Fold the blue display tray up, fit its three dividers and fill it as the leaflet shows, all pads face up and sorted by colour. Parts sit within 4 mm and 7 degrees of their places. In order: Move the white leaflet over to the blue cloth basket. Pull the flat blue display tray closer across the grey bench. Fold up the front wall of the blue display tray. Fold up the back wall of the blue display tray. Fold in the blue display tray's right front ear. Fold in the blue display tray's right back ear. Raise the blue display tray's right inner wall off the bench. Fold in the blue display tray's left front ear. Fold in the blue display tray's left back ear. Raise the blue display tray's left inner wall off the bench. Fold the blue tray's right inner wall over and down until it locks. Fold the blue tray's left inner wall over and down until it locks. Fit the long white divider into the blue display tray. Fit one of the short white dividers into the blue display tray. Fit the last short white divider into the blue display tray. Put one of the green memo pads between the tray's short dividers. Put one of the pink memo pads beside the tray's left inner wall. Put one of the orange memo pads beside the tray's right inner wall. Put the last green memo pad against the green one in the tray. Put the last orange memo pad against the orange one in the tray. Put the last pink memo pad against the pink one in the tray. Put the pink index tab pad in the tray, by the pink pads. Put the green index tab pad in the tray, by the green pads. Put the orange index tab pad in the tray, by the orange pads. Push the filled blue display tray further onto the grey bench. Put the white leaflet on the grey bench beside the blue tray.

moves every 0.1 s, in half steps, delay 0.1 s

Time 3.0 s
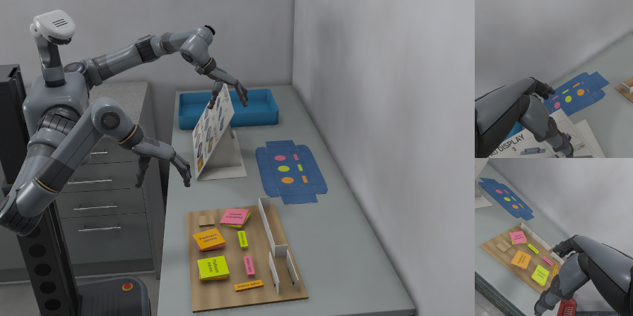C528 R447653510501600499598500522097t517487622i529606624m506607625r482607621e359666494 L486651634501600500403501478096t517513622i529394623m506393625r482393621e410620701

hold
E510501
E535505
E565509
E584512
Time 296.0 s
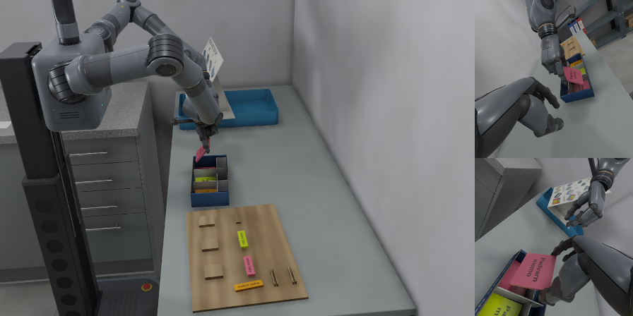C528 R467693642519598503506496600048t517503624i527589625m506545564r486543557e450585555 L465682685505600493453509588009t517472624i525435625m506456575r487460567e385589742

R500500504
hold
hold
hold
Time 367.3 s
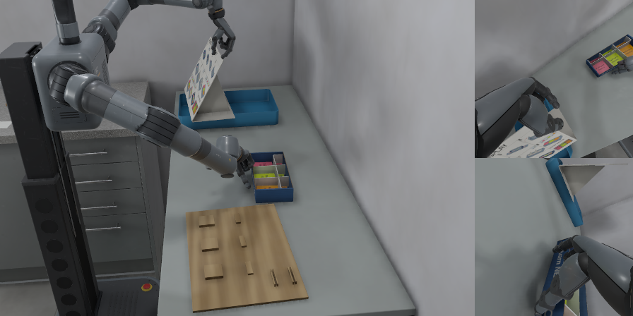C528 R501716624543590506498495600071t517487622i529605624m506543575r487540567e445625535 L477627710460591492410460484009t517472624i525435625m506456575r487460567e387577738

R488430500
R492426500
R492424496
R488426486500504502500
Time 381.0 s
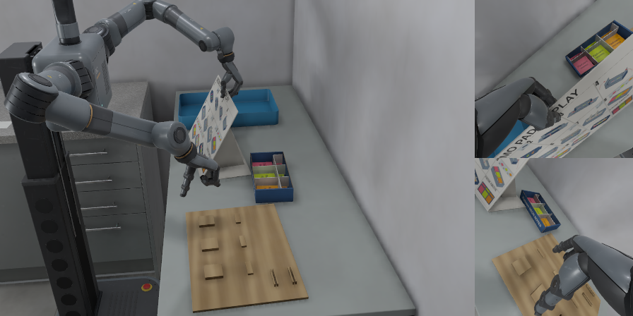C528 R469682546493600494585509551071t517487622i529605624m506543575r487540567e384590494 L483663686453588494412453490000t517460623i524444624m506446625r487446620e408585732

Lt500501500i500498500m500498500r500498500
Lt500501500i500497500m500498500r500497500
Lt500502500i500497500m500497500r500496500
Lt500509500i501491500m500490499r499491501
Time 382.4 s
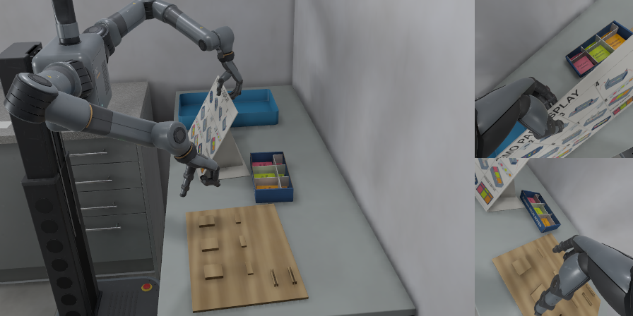C528 R469682546493600494585509551071t517487622i529605624m506543575r487540567e384590494 L484657686455589494411455490031t516477623i526430624m506429625r485429621e406583733

L497440546502500492500t500517500i502483500m500483500r499483500
L488460572500500494500t500518500i502483500m500482500r498483500
L483482593500500494500t500515500i501486500m500486500r499486500
L479492601
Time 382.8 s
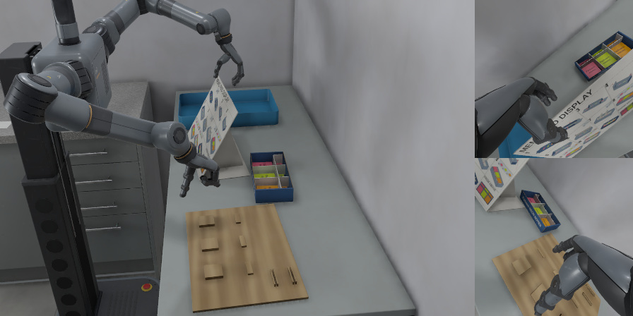C528 R469682546493600494585509551071t517487622i529605624m506543575r487540567e384590494 L483646698461592495409460490071t516497624i528409624m506409625r483409621e395581737

L477492599502500496500
L479490597502500496500
L479490597502500496500
L479490599500500494500
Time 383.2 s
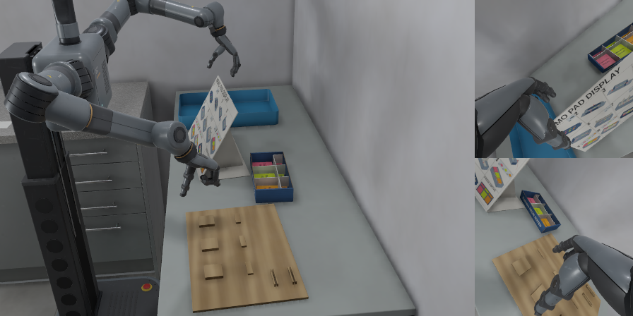C528 R469682546493600494585509551071t517487622i529605624m506543575r487540567e384590494 L478644720464593496407464489083t516503624i528404624m506404625r483404621e383583741

L479490593
L488494556502500498500
L497498518
hold
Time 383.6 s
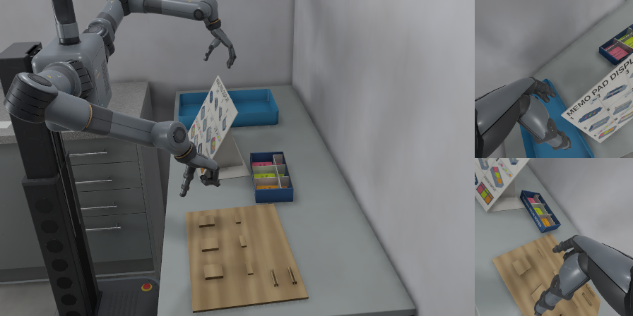C528 R468682547493600494585509551071t517487622i529605624m506543575r487540567e384590494 L474643736467594496406467489083t516503624i528404624m506404625r483404621e378584742

hold
hold
hold
L498502502
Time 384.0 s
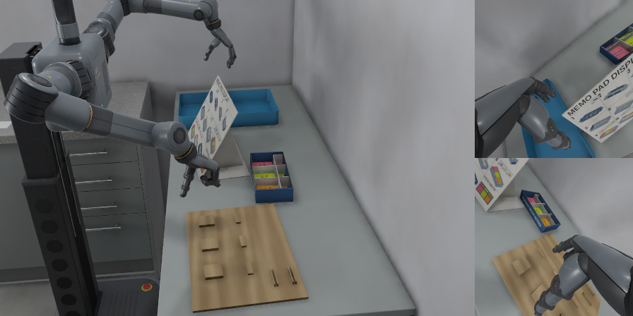C528 R469682546493600494585509551071t517487622i529605624m506543575r487540567e384590494 L475643736467594496406466489083t516503624i528404624m506404625r483404621e378584742

hold
hold
hold
hold
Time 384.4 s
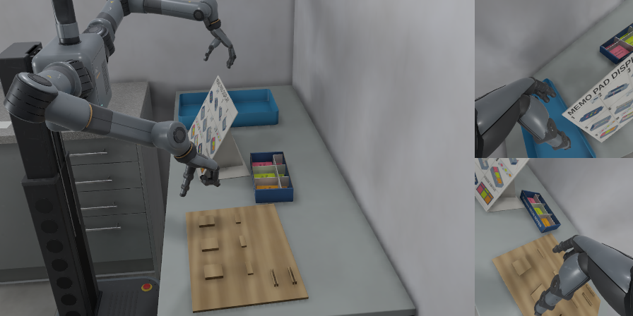C528 R469682546493600494585509551071t517487622i529605624m506543575r487540567e384590494 L474643736467594496406466489083t516503624i528404624m506404625r483404621e378584742

L500500500
hold
hold
hold
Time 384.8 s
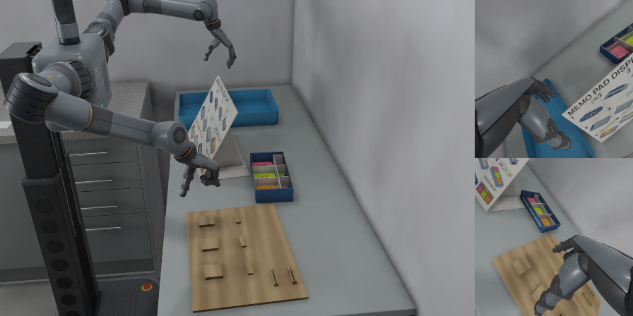C528 R469682546493600494585509551071t517487622i529605624m506543575r487540567e384590494 L474643736467594496406466489083t516503624i528404624m506404625r483404621e378584742

hold
hold
hold
hold
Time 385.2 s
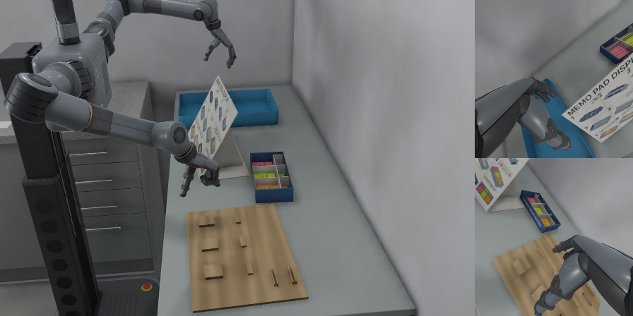C528 R469682546493600494585509551071t517487622i529605624m506543575r487540567e384590494 L474643736467594496406466489083t516503624i528404624m506404625r483404621e378584742

done
